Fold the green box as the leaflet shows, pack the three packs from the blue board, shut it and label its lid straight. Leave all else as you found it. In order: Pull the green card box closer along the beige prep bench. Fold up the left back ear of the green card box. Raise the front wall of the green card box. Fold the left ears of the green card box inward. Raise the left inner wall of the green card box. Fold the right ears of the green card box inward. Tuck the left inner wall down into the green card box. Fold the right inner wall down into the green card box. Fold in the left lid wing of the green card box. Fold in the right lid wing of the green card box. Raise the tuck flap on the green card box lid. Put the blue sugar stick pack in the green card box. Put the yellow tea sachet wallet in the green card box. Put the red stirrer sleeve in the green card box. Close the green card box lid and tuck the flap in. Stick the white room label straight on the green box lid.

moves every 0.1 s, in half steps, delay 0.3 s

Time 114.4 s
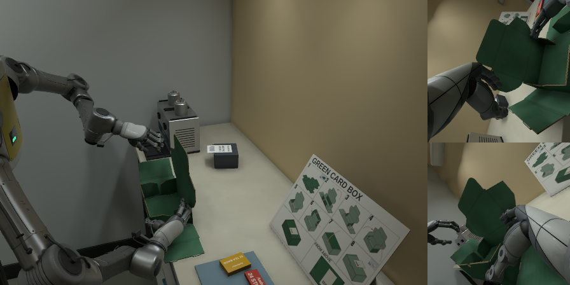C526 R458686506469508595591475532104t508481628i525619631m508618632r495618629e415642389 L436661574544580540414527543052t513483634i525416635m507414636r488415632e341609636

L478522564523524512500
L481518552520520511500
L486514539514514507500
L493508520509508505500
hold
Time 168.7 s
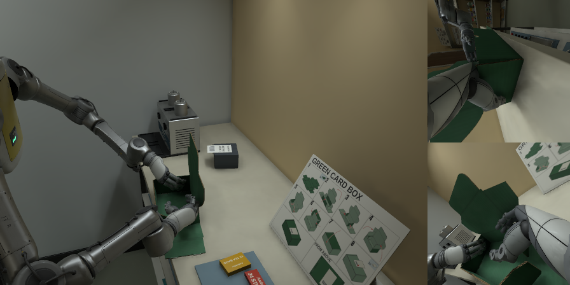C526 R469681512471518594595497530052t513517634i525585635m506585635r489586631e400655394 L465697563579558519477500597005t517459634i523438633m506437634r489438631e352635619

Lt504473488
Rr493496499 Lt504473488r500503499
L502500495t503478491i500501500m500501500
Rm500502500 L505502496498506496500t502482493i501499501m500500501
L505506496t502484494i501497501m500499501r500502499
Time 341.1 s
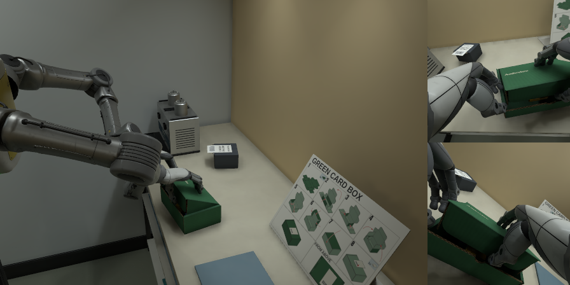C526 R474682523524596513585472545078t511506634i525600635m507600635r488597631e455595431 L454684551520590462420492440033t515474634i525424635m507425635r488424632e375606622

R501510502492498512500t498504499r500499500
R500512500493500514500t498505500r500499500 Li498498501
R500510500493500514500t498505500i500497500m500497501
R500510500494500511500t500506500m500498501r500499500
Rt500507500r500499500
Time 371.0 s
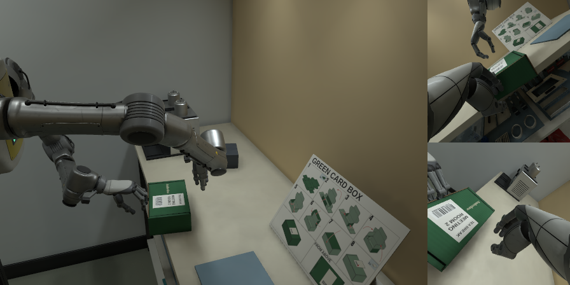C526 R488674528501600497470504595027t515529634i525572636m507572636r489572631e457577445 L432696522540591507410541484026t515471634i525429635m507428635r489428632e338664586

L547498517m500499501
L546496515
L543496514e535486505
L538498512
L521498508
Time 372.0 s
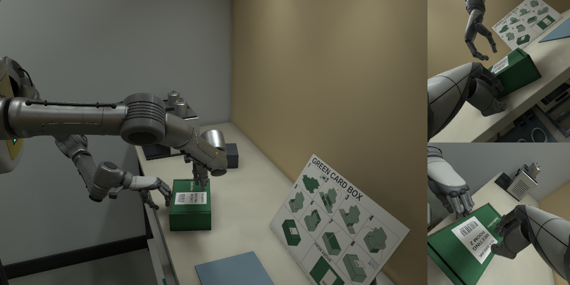C526 R488674528501600497470503595027t515529634i525572636m507572636r489572631e457577445 L450696528540591507410541484026t515471634i525429635m506428636r489428632e349660587

R497498499
L497498497
hold
L497498499
hold
hold
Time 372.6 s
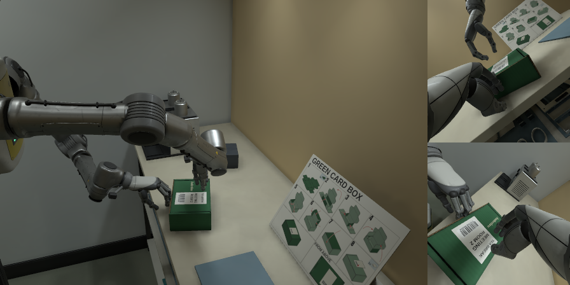C526 R488674528501600497470503595027t515529634i525572636m507572636r489572631e457577445 L450696528540591507410541484026t515471634i525429635m506428636r489428632e349660587

L481490502t499503500i500496500m500497499r500496500
R495498498 L466480506t499507500i500492500m500493499r500493500
R485504496500508500500 L461464526498504501500t498510500i500490500m500490500r500490500
R476512495500516500500 L465450550497510503500t498511500i500489500m500489500r500490500e479466572
R464520492502524499500 L475442568496514506500t498511500i500489500m500489500r500489500e484446594
R457526490503530501500 L486440578494516507500t498511500i500489500m500490500r500489500e484432600
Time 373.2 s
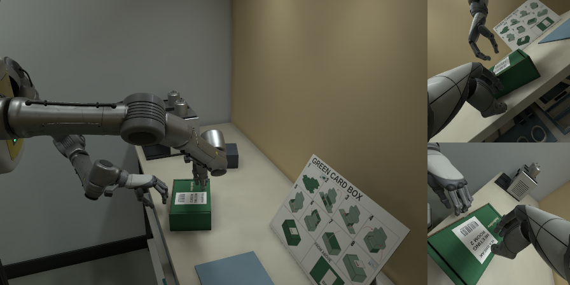C526 R487674527501600497472503596027t515529634i525572636m507572636r489572631e457576444 L445692530540591506410540485040t514477634i525421635m507421635r489421632e345660591

R463532490503524501500 L490438583494518507500t498510500i500490500m500490500r500489500e482422604
R475532493502514499500 L491440585492520508500e479410603
R486526497502506499500 L492448588492520508500m500496500e473398599
R493518499 L495454594492522508500e470388591
R497512499500500500500 L496462597492522508500e468382581
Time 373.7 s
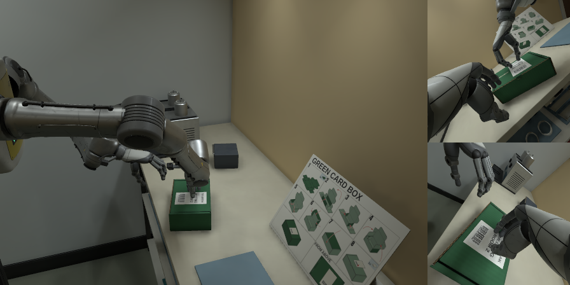C526 R479682525500600498492502600027t515529634i525572636m507572636r489572631e457578438 L440677550535594495406534497072t511493634i525405635m507405635r489404632e339641617

R498512496 L497468599492522508500e471380569
L501472598491522508500e477378558
R498510494m500502501 L500474591491522508500e487382545
R495500493m500503501 L501476574493516505500e496404530
R489490494 L501482552495510504500e503428518
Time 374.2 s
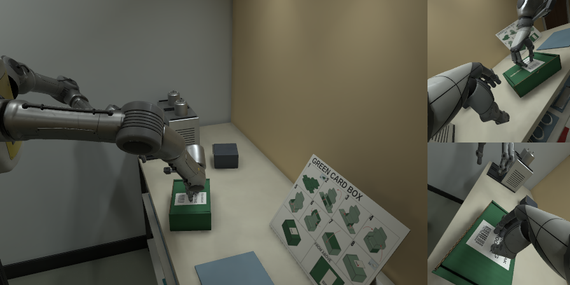C526 R478684526500600499493501600025t515529634i525571635m506570635r489572631e457580438 L438668574526595483405528514074t511494634i525404635m507404635r489403632e331611637

R474486496i500502500 L500490526e508462508
R463484496i500501500 L499494507500502500500e507488501
R459496496i500499500m500499500 Le506500499
R463506496i500499500
R479514496
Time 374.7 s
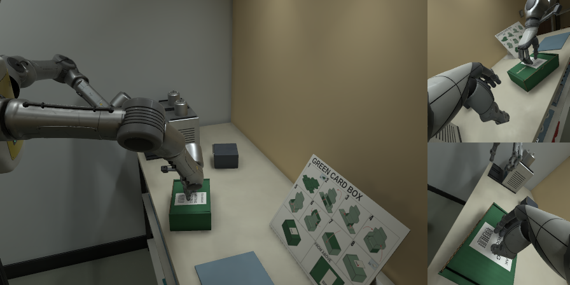C526 R473682525500600498493502600028t515529634i525573636m506573636r489572631e457576437 L439664586521595477406526522074t511494634i525404635m507404635r489403632e330595642

R492514497
R499512498
R498512496
hold
R499512494m500502501
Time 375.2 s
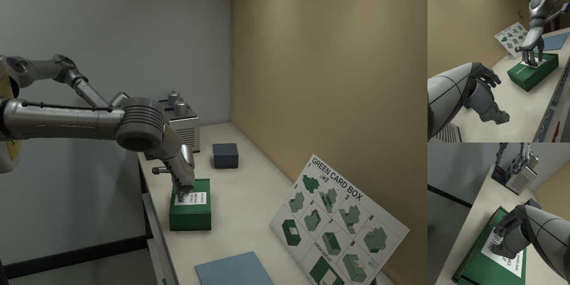C526 R468684525500600498493502600025t515529634i525571635m506571635r489572631e457577437 L438664586521595477406526522074t511494634i525404635m507404635r489403632e330595642

Ri500502500
Rm500503501
Ri500502501
hold
Rt500504499i500499500m500500501
Rt501509498i500497499m500499500
Rt501511498i499496499m500498500
Rt499496501i500502501m500502501 L500496496
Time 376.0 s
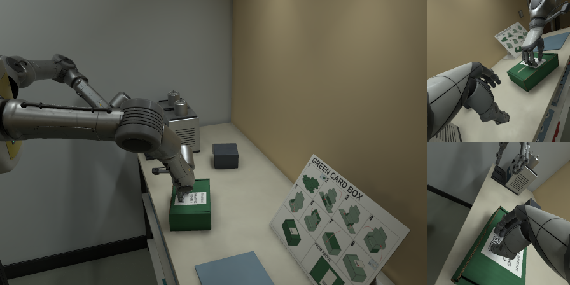C526 R468684525500600499493501600025t515530634i525571635m506571634r489572631e457578437 L438664586521595477406526522074t511494634i525404635m507404635r489403632e330595642

Rm500503502
L500498496
Rt499495501i500503501m500503502
Rt499496501i500503501m500503502
R500500496t499492501i500507501m501507502r500504500
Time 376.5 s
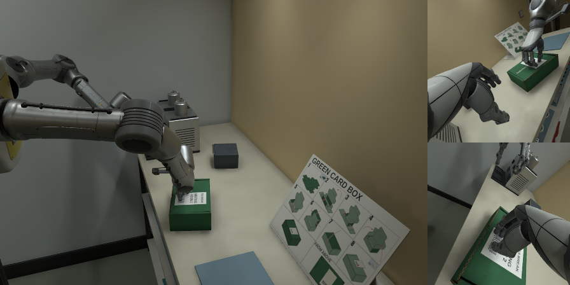C526 R468684526500600499493501600022t516532633i525570635m506570634r489572631e457578436 L438664586521595477406526522074t511494634i525404635m507404635r489403632e330595642

R500482496t498488501i500512501m501512502r500507500
R499460483499506503500t498488500i500515500m501517501r500510500
R497444458501516506500t499491499m500512499r500510500
R493442433502524510500t499492500i500507500m499508499r500511500
R493450418503530512500t499491500i500507500m499506500r500511500
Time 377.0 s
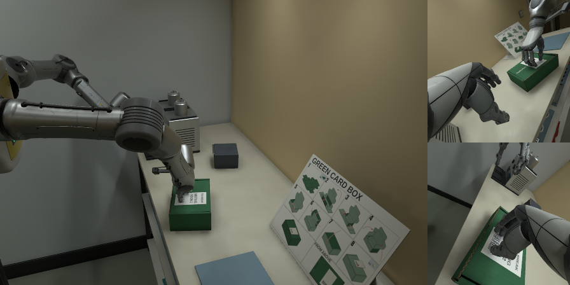C526 R469682525500600498494502600042t514522635i525580636m507580636r489578631e457574435 L439664586521595477406526522074t511494634i525404635m507404635r489403632e330595642

R494456411504534514500t498490500i500509500m500508500r500511500
R496458410504534515500
R495460413504534514500
R492462416504532514500
R493466427503528512500
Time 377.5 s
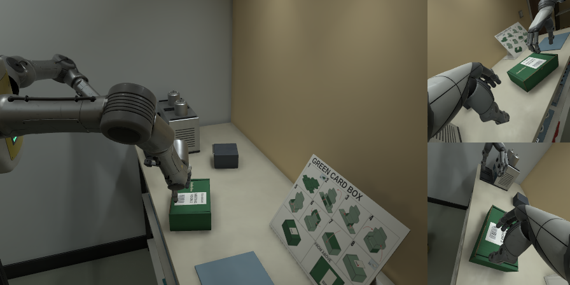C526 R467668506490600502519500598072t511507634i525595636m507595636r489595632e454562413 L438664586521595477406526522074t511494634i525404635m507404635r489403632e330595642

R495474443502522510500
R497482467501514506500
R498492486
hold
hold
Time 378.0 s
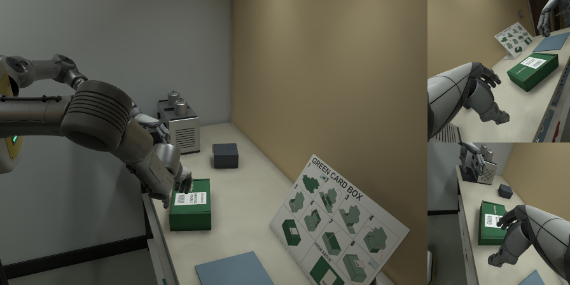C526 R466660488482598509544500590076t511505634i525597636m507597635r488597632e446555395 L438664586521595477406526522074t511494634i525404635m507404635r489403632e330595642

hold
hold
hold
hold
hold
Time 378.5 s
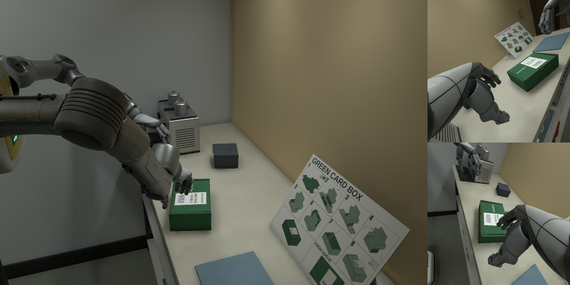C526 R466659487481598509544500590076t511505634i525597636m507597635r488597632e446555395 L439664586521595477406526522074t511494634i525404635m507404635r489403632e330595642

hold
hold
hold
hold
hold
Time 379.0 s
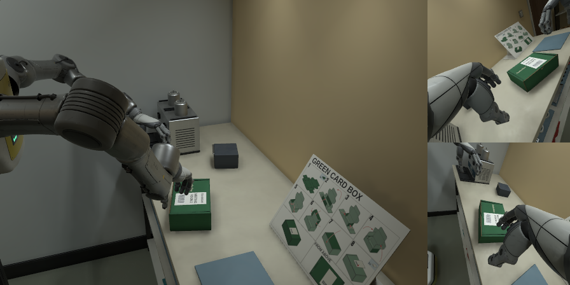C526 R466659487481598509544501590076t511505634i525597636m507597635r488597632e446555396 L439664586521595477406526522074t511494634i525404635m507404635r489403632e330595642

hold
hold
hold
hold
hold
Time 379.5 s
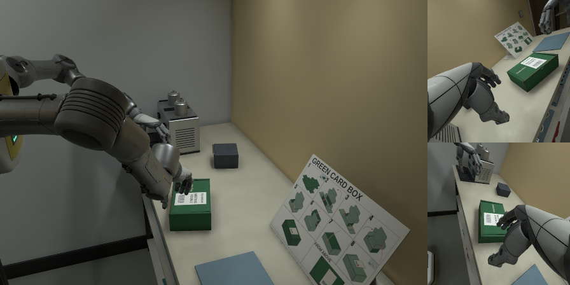C526 R466659487481598509544500590076t511505634i525597636m507597635r488597632e446555396 L439664586521595477406526522074t511494634i525404635m507404635r489403632e330595642

done
